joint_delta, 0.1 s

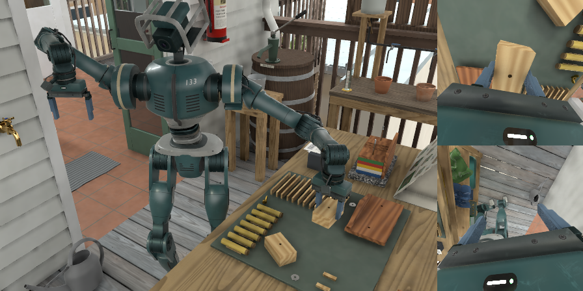R joints -10 128 33 112 -49 91 -143, 350 -300 400, 0 0 -100, 0 -100 0, 110. L joints 39 61 -21 72 -118 102 -42, 452 545 130, -1 0 -100, -58 -81 1, 58. Torso joints 439. Base. Camera 1488 325 920, -87 -11 -47, -11 99 -3

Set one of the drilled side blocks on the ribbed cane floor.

R501499500501500500500500 L499501501501501500501490 B502498508
